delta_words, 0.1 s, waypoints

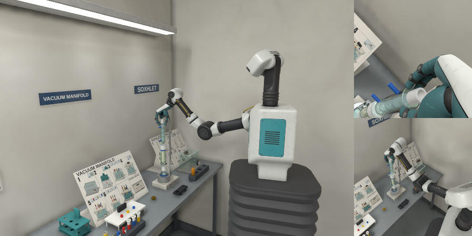R -103 327 1516, 2 100 0, -95 1 30, 27, tips 15 24 124, 24 66 125, 6 66 125, -10 43 56, -22 42 51. Base. Camera 766, 0 19 98, 100 1 0

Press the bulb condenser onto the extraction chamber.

R right 2 near 1 tipaway 0 close 14t503531490i498483494m499486494r501499501l500500500 B500500500
